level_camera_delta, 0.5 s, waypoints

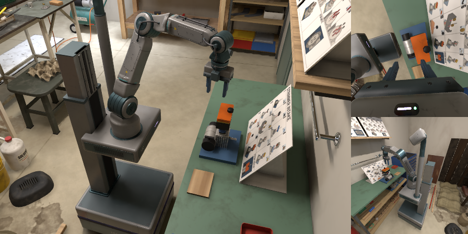R 172 681 998, 0 100 1, 88 0 -48, 60. Base. Camera 987, 0 63 77, 100 0 0

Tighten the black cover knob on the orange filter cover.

R455469513500571501500 B500500500
